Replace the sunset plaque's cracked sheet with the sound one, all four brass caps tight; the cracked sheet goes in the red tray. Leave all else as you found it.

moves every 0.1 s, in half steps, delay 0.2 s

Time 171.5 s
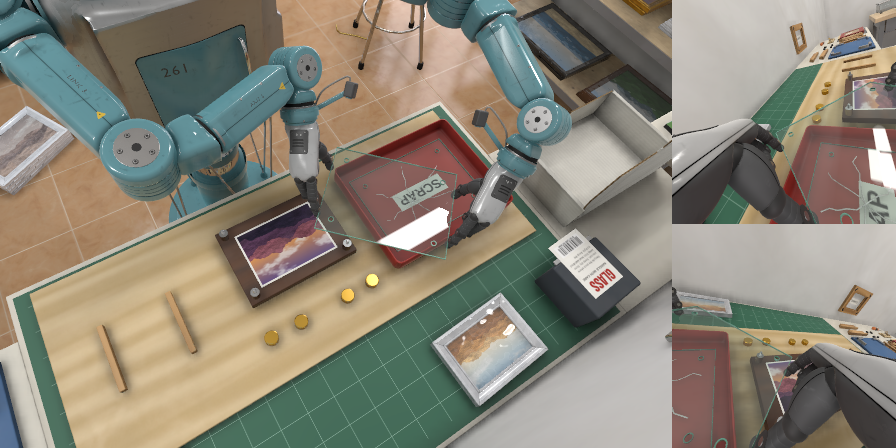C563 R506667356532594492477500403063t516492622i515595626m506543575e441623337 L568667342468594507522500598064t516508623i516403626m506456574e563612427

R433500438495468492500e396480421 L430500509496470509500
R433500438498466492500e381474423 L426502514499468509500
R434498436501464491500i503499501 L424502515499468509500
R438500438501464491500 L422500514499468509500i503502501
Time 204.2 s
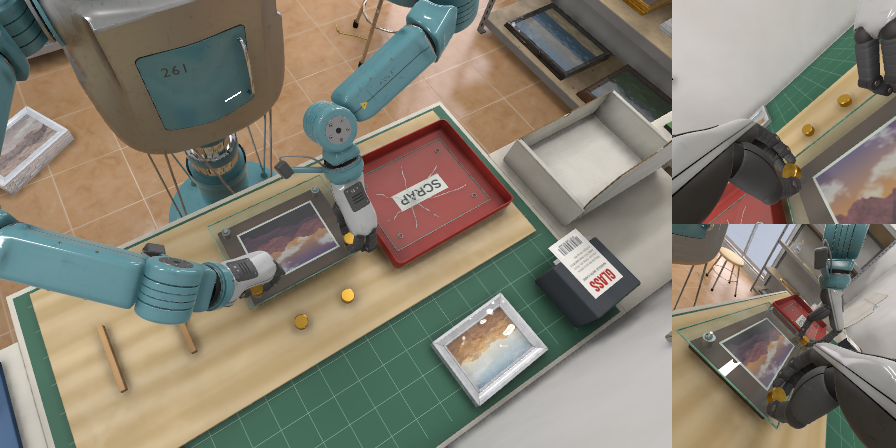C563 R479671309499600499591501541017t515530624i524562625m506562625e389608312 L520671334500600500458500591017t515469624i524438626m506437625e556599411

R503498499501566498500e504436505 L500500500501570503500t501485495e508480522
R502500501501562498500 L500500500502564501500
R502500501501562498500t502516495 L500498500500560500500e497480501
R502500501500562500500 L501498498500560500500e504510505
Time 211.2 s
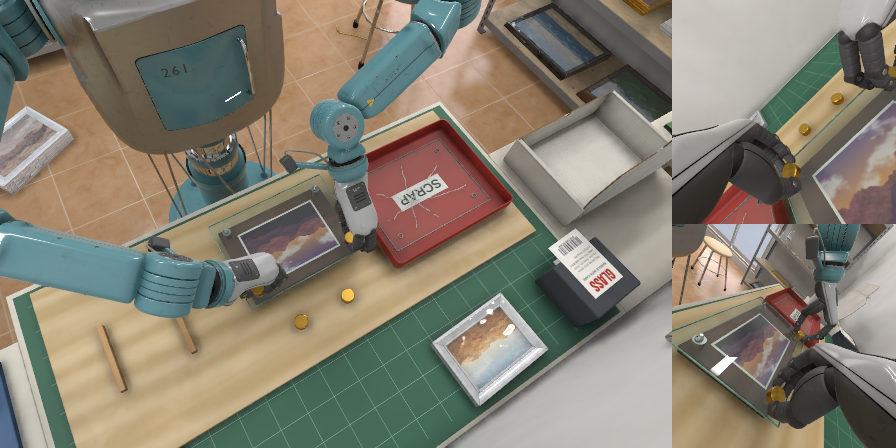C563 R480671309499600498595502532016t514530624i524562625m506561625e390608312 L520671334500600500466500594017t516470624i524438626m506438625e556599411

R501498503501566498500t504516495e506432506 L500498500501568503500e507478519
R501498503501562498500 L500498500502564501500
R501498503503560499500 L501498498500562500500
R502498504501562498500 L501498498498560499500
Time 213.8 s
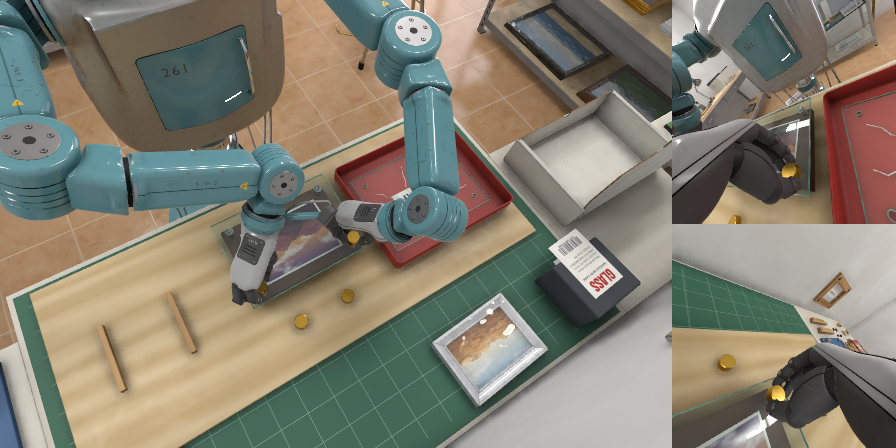C563 R480671310500600500455500411016t517531624i525563626m506561625e423602321 L521671334500600500592500462017t515469624i524438625m507438625e538615390

R501498498500490500500t500505499i499496499m500498499 L501498498500490500500t500495498i500503499m500502499
R501498498500468500500t500499500i500501500m500501500 L500498500500468500500t500501500i500499500m500499500e531494525
R501498498500442500500t500499500i500501500m500501500 L500496500500444500500t500501500
R501498498500418500500t500499500i500502500m500502500 L500496500500420500500t500501500i499498500m500498500
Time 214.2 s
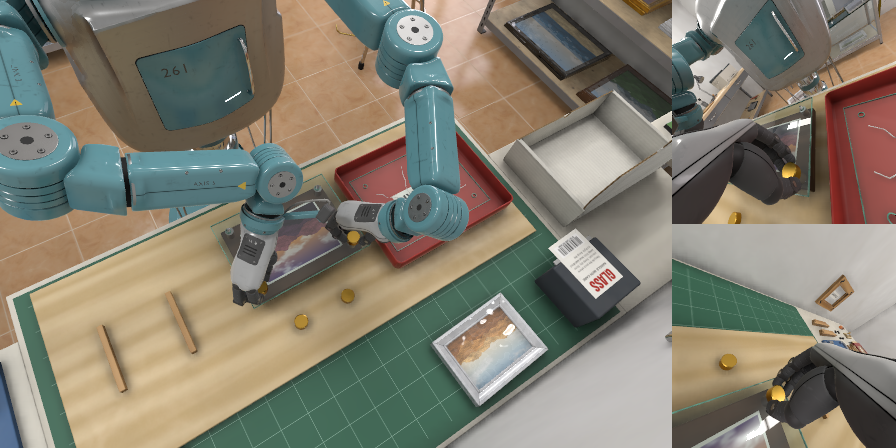C563 R480671310500600500464500407018t516530624i525564626m506562625e421601320 L521671334500600500596500471019t515471624i525437626m506437625e540614392

R501498498500404500500t500498500i500502500m500502500e424476474 L500498500500406500500t501502500i499498500m500498500e574494584
R500498500500398500500t500495500i500506500m500506500 L499500502500402500500t501505500i500494500m500495500
R498498499503396499500t499492500i499507500m500509500e410484480 L499500502500402500500t500506500i500492499m500494500
R498500499503396499500t499495500 L500500500500404500500i500494499m500495500e537464560
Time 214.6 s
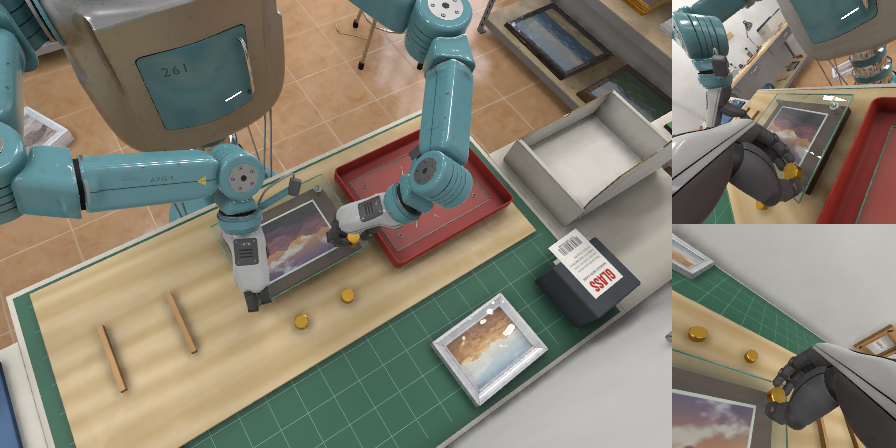C563 R480671310499600499529499404024t517527624i525567626m506565625e407597315 L521671334501600500594499533025t515473624i524434626m506434625e554613408

R498500499500400500500i499502499m500504500 L501498498499408502500t500502500i500498500e523444541
R498500499500414500500t499500500m501500500 L498498499499420502500
R501500498501428498500 L498500499499430502500
R501500498503434499500e491474503 L500500500499436502500e494446498
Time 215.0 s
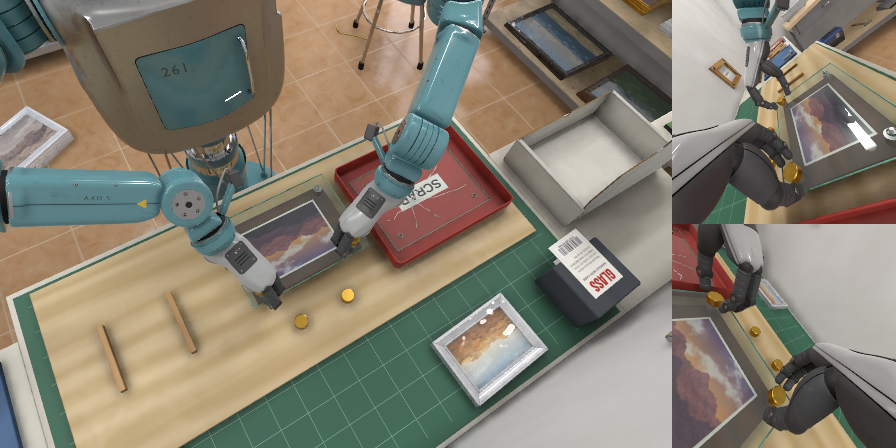C563 R480671310499600499584500446035t516522624i524571625m506572625e392595313 L521671334501600500555499583034t515478624i524428625m506429625e560603417

R501498498500438500500 L500500500499438502500
R501496498498442499500 L500498500502440501500
R503500499500442500500e488544492 L500500500502440501500
R503500499500436500500e483586489 L501500498500432500500
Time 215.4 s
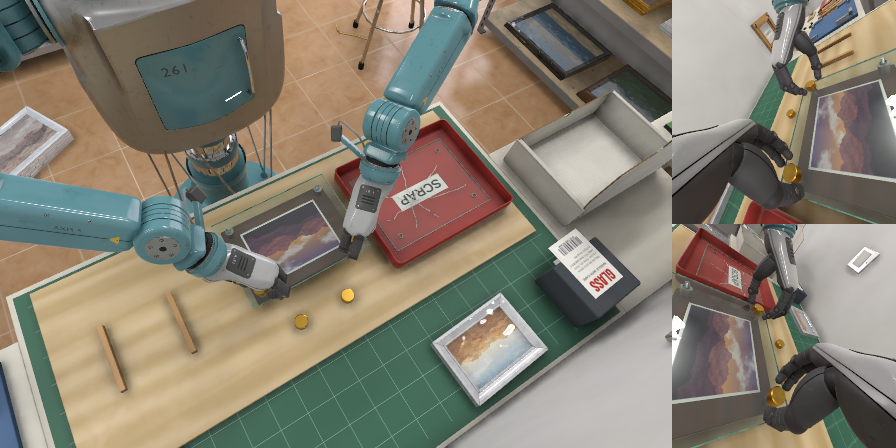C563 R480671310500600500599500488034t515522624i524571625m507571625e391592314 L521671334500600501514499599034t515478624i524429626m506429625e559595417

R500502500500430500500 L501500498498424499500
R496502500500422500500 L500500500498416499500e474508455
R499500502500412500500 L497500501500406500500
R501500503500404500500 L498500499500398500500e452506431
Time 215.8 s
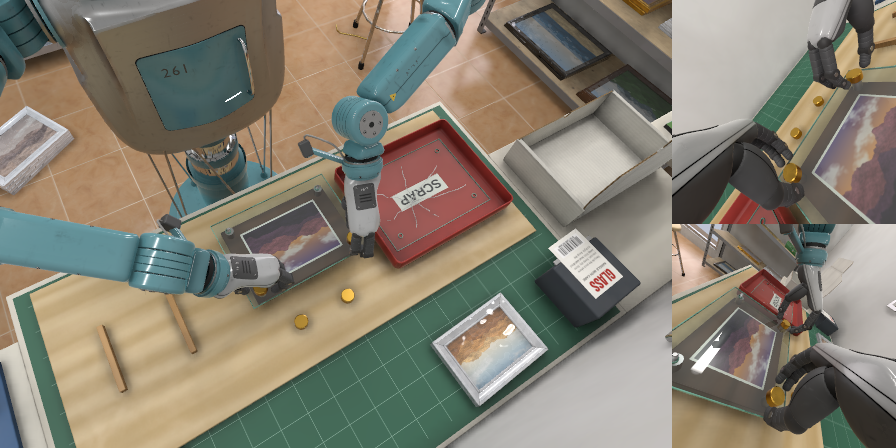C563 R480671309499600500593501536034t515522624i524571625m507571625e391607312 L521671334500600500462500592034t515478624i524429626m506429625e556598411

R500502500500400500500 L501500498500394500500
R500502500500398500500 L500500500500394500500e439516429
R500502500499398502500 L499502502501394498500
R501500498499414502500 L497502501503414499500
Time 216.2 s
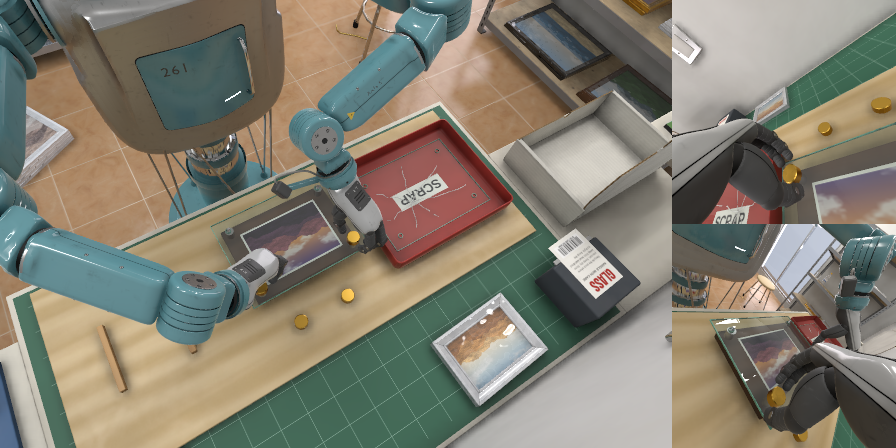C563 R480671310500600500548499588034t515522624i524572625m507571625e409614316 L521671334499600499409500542034t515478624i524429626m506429625e545600397

R500500500499454502500 L497502501502454501500
L500500500500486500500
R497500498497498501500
hold
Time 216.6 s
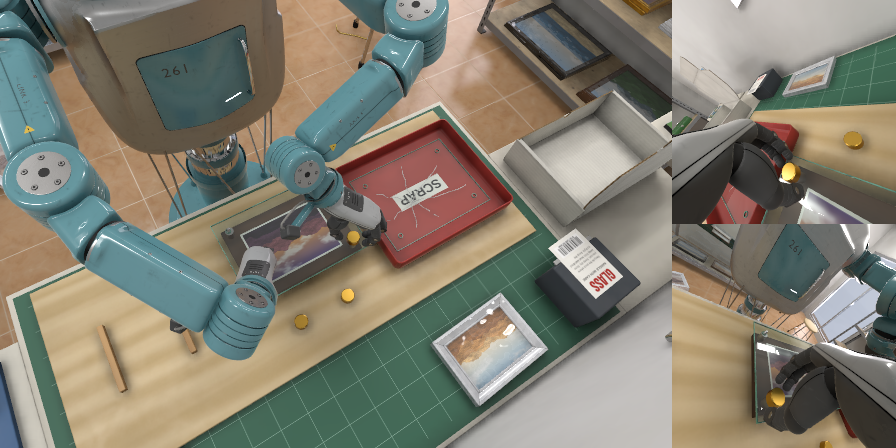C563 R480671310500600501511499599034t515522624i524572625m507571625e423614322 L521671334499600500400499503034t515478624i524429626m506429625e539604390

hold
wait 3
L501502498
hold
hold
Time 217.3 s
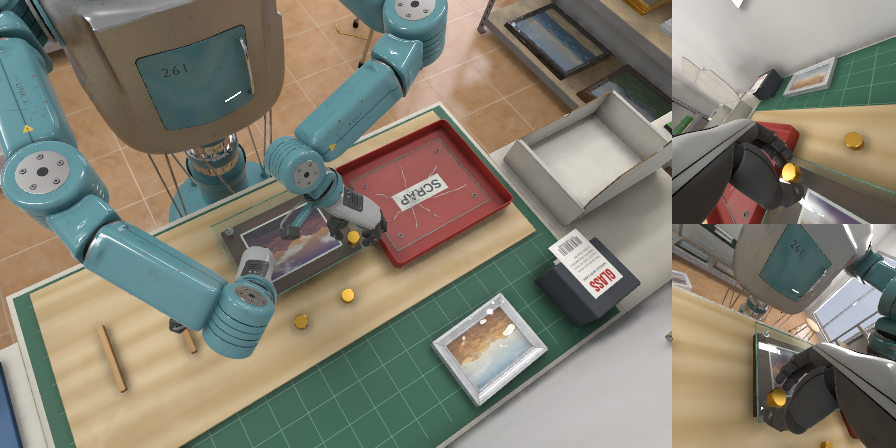C563 R480671310500600500511500599034t515522624i524572625m507571625e423614322 L521671334500600500400500504034t515478624i524429626m506429625e539604390

hold
Rt500505500i500496500m500495500 Lt500494500i500506500m500505500
hold
Rt500505500m500495500 Li500506500m500505500
Rt500504500i500496500m500495500 Lt500496500i500506500m500505500
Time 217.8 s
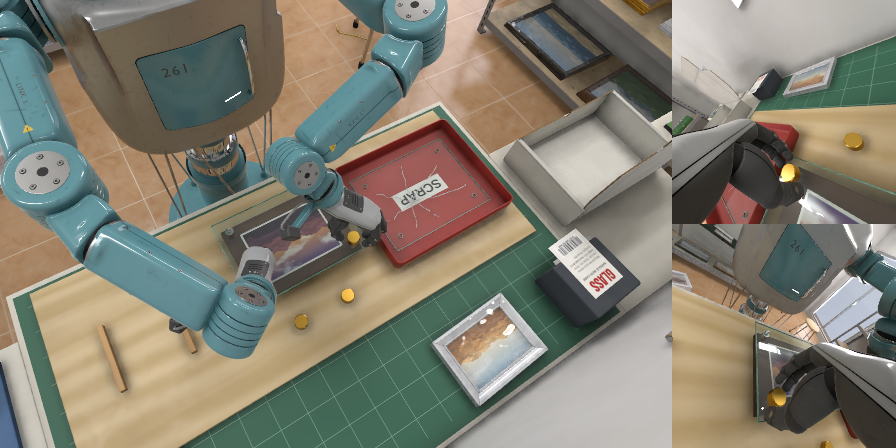C563 R480671310500600500511500599028t515525624i524569625m507568625e423614321 L521671334500600500400500504026t515474624i524433626m506432625e539604390

Rt500504500i500496500m500495500 Lt500496500i500506500m500505500
Rt500504500i500496500m500495500 Lt500496500i500506500m500505500
Rt500499500i500496500m499500500 Lt500498499i499502499m500501499
Ri500496501 Lt501491497i499504498m500504498
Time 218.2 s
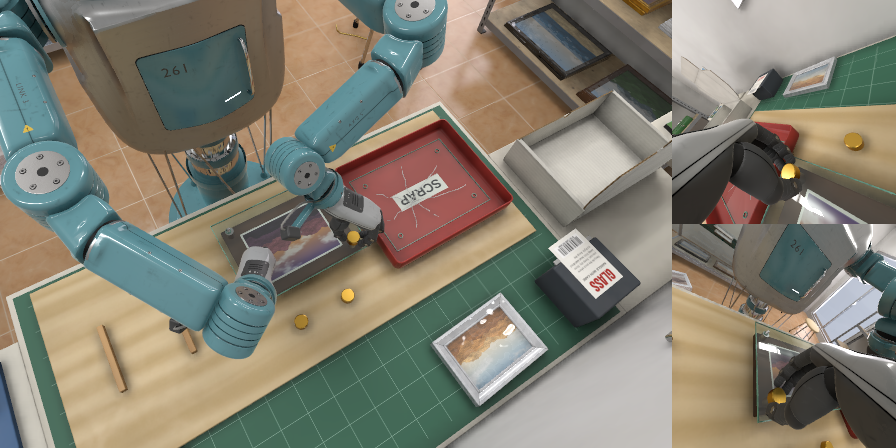C563 R480671310500600500511500599020t515529625i524564625m507564626e423614321 L521671334500600500400500504019t515471625i524439626m506436626e539604390

Ri500496500 Lt501485495i498507497m500506497
Rt500504499i500500499m500497499 Lt501484495i499508497m499508497
Rt500510498i499498498m500494498 Li498509498
Rm500495498
R500500500499512502500t500509498i499496499m500495498 L502498501500512500500i498508497m500508497
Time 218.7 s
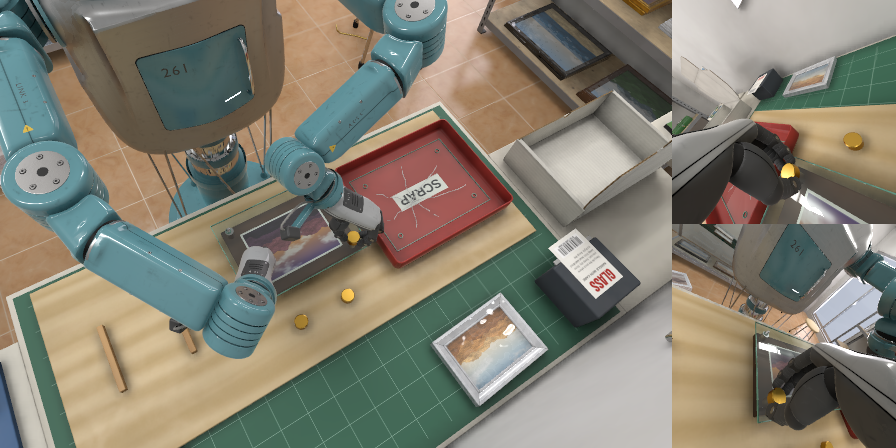C563 R480671310500600500511500599020t515528624i524562625m506564625e423614322 L521671334499600500400499504017t515469624i524439625m506437625e539604390

R500500500499538502500t501510498i499495499m500494498 L501498503500536500500e520484517
R500500500500564500500t501511497e417494466 L501498503500564500500
R500498500499586497500t501511497i499494499m500493498 L500498500500588500500
R499498502499598497500t501513496i499493498m500492497 L502498501500602500500e559478564
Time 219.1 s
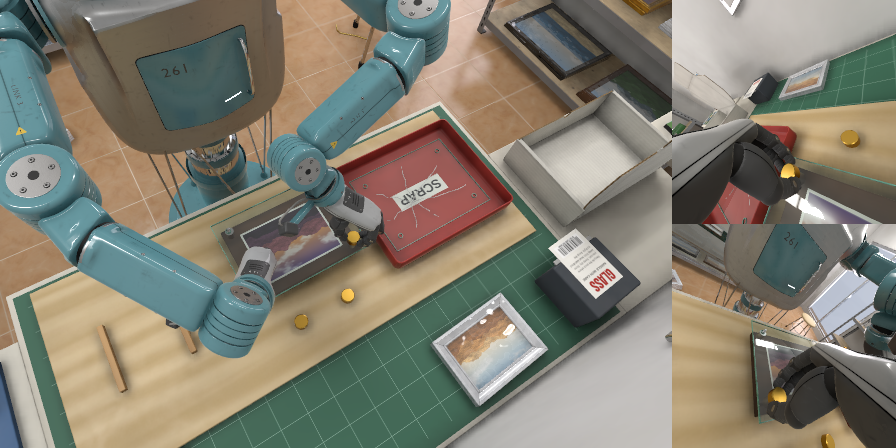C563 R480671310499600499528501596017t515530624i524562625m506563625e414614317 L521671334500600500402500521016t516470624i524439625m506438625e542601394

R501498503501600498500t501514496m500491497 L502498501500606500500
R502498501501598498500t502515495i499492497m499491496e417468489 L502496501500604500500
R500498500500594500500 L502496501499602502500e545490570
R500498500499586497500e465432499 L502496501499596502500
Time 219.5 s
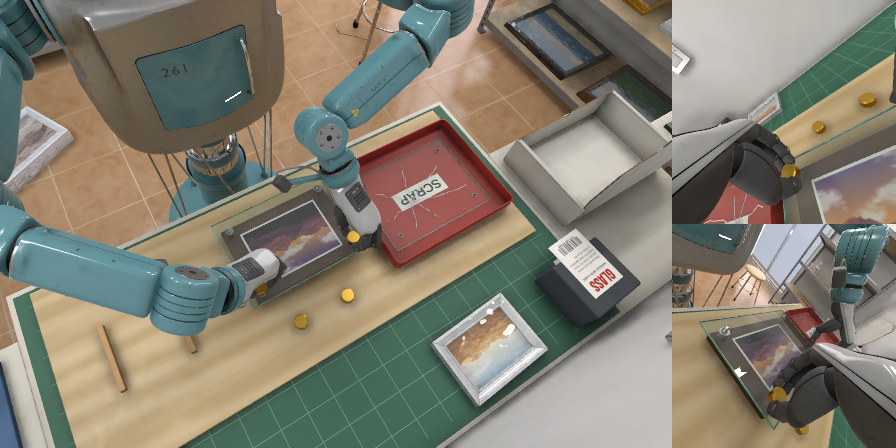C563 R480671310499600499582501557017t515531624i524562625m507563625e393610313 L521671334500600501440499580016t516470624i523439625m506438625e554598407

R500498500501576498500 L503496499499582502500t499484495m500506497
R500498500501568498500e495452504 L501498498499572502500e509476523
R500498500501564498500e496480502 L501498498499568502500
R499498502501562498500 L501496498498562499500
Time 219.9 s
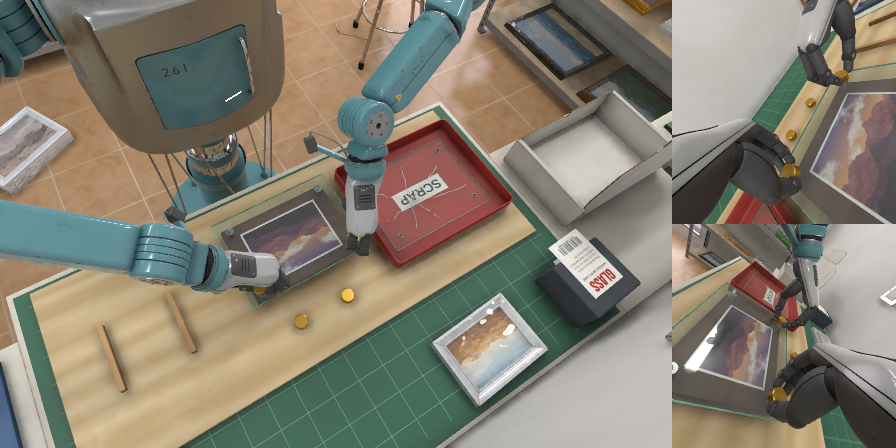C563 R480671310499600499600501501016t516531624i524562625m506563625e389598313 L521671334500600501500499600016t516469624i524439625m506438625e558595416

R500498500500560500500 L501496498498558499500
R500498500500564500500 L501496498499560502500e512552508
R500498500500574500500 L501498498499568502500e511584505
R500500500500582500500 L503498499499574502500
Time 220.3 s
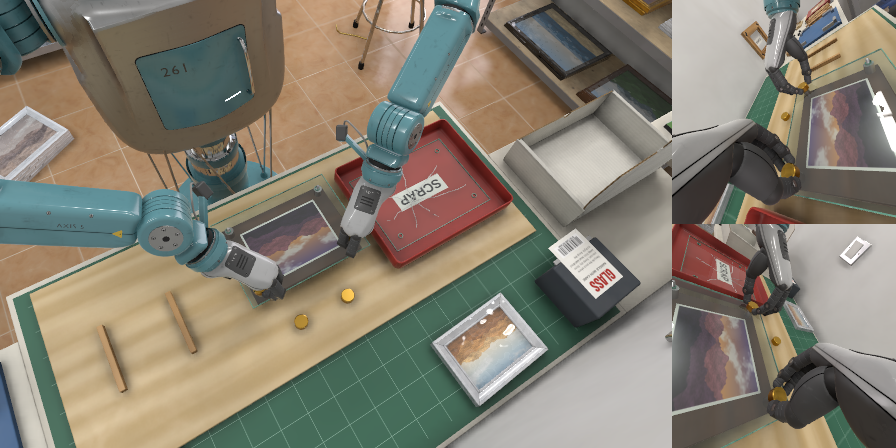C563 R480671310499600500591501459016t515531624i524562625m506563625e390598313 L521671334501600501543499590016t516469624i524439625m506437625e559597416

R499500502498590499500 L502496501499584502500
R499500502498600499500e579510511 L500498500500592500500
R499500502500606500500 L500500500500598500500t499486495m500508497
R499500502500606500500e590514523 L500498500500602500500
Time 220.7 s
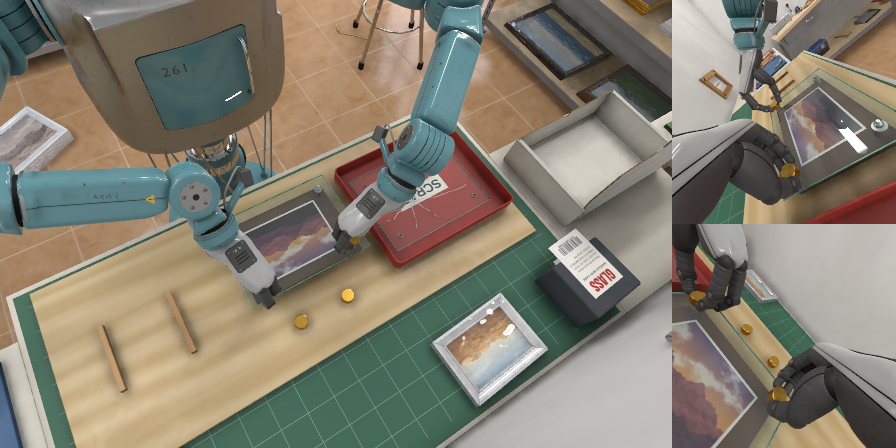C563 R480671310500600500551500414016t516531624i524562625m506563625e402601314 L521671334500600500584500554016t515469624i524438625m506436625e556611411

R499500502500606500500 L500500500500604500500
R500500504500604500500 L500500500500602500500
R500502504499574502500 L499500502500572500500
hold
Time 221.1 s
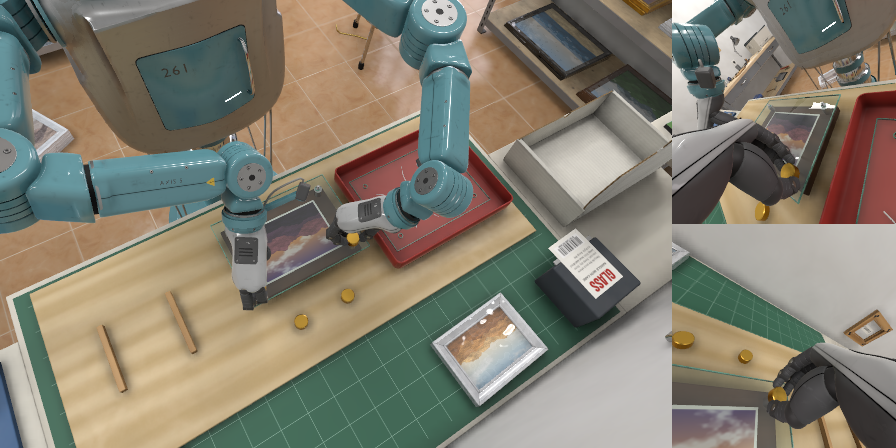C563 R480671310500600500477500403016t516531624i524562625m506563625e419605319 L521671334500600500599500484016t514469623i524439625m506437625e541614393

R500500504500506500500
hold
Rt500514496m500491496 L500498500
Rt500508498i499496499m500494498 Lt500491498i500504499m500504499
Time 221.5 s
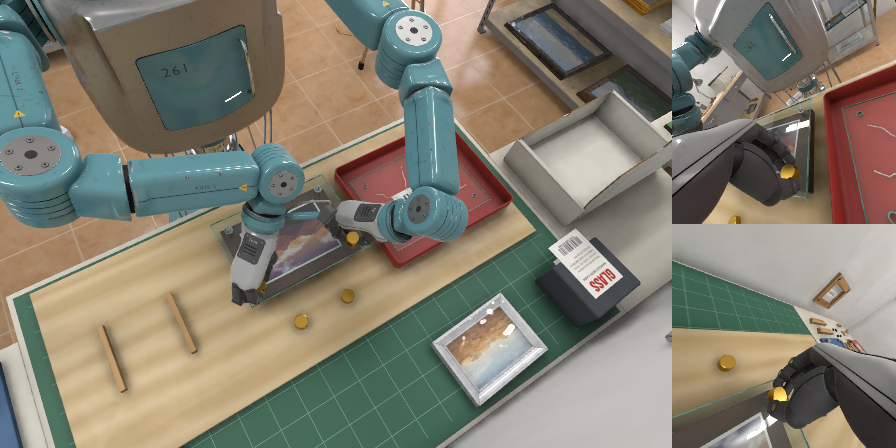C563 R480671310500600499455499411016t516531624i524562625m506563625e422607321 L521671334499600500593501462016t514470624i523439625m506437625e538614390

R500500500502496501500t500501500i500499500m500499500e500490500 L501498498500498500500t500498500i500501500m500501500
R500498500502484501500t500499500i500501500m500501500 L501498498500486500500t500501500i500499500m500499500
R500498500500460500500t500499500i500501500m500502500 L500498500500460500500t500502500i499499500m500499500e540494533
R498500499500434500500t500498500i500502500m500502500 L500498500500436500500i499498499m500498499
